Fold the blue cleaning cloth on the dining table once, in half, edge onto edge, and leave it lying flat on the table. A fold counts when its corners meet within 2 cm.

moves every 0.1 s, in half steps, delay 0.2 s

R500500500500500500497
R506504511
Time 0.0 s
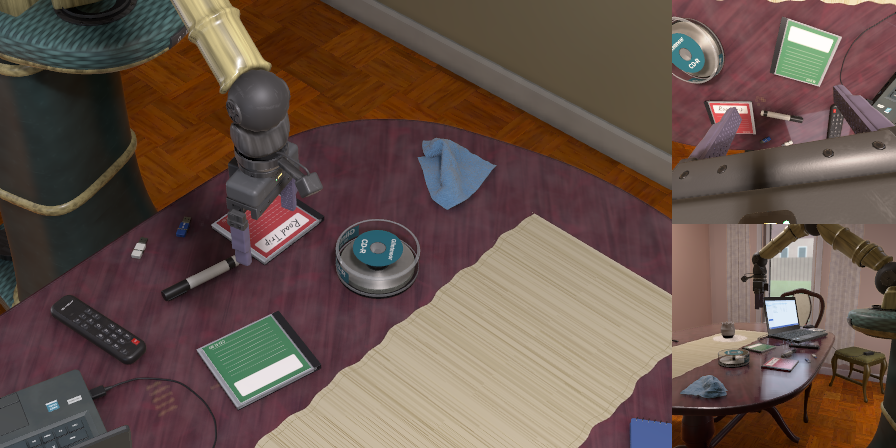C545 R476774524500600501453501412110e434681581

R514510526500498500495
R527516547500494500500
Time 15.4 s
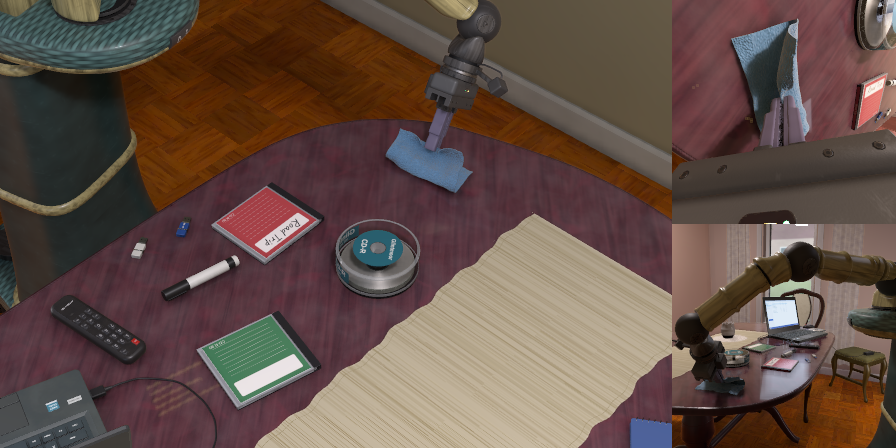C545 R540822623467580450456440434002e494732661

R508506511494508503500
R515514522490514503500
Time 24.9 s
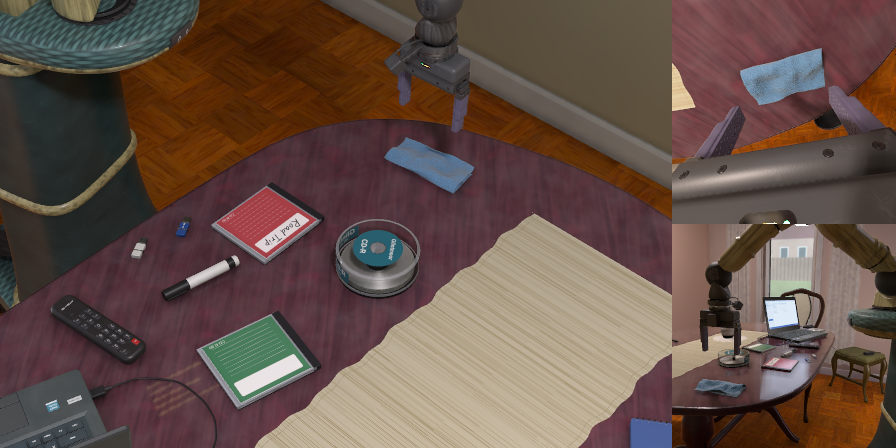C545 R539800621500600500424500564100e484692649

hold
hold
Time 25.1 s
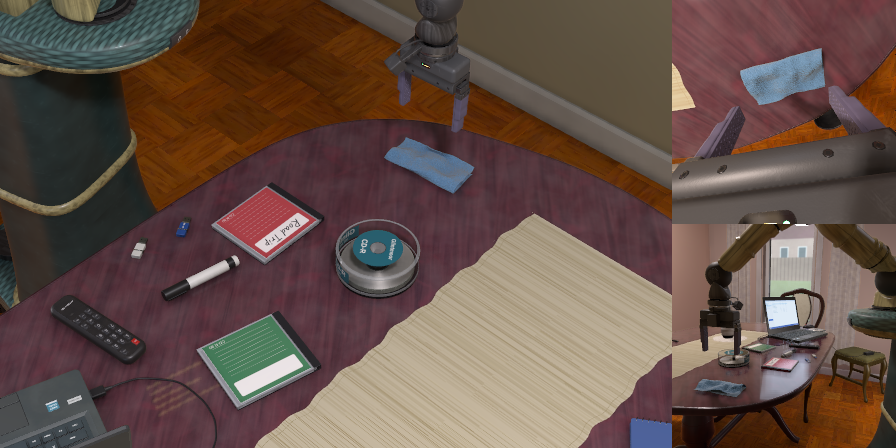C545 R539800621500600500424500564100e484692649

done
